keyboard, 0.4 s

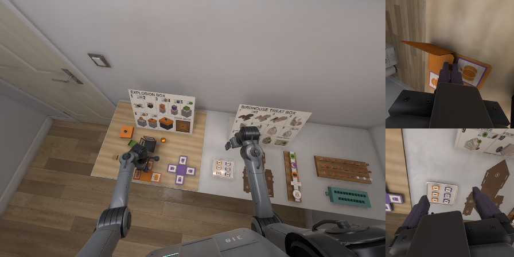R 247 788 198, 0 100 0, 98 0 20, 94. L -310 957 78, -6 91 -41, 13 41 90, 7. Base. Camera 989, 0 93 36, 100 0 0

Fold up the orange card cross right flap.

L> r25 s8 i5 l1 x1
